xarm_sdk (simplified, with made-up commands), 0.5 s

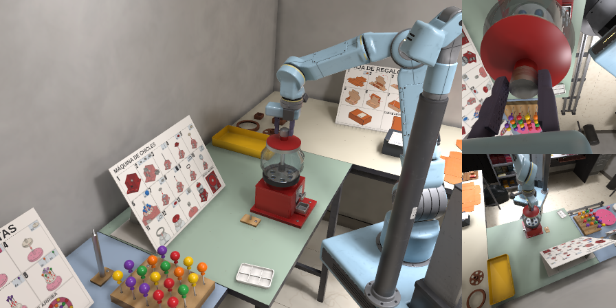R 421 209 300, 1 -1 -100, -68 -73 0, 35. Base. Camera -616 843 918, 80 -33 -50, -38 -92 0
arm.set_servo_cartesian([421.0, 208.8, 299.6, 179.9, -0.8, -42.7])
arm.set_gripper_position(410)
base.move(0.0, 0.0, 0.0)

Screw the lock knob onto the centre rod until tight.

arm.set_servo_cartesian([429.3, 206.9, 299.8, 179.8, -0.8, -14.1])
arm.set_gripper_position(0)
base.move(0.0, -0.1, 0.0)
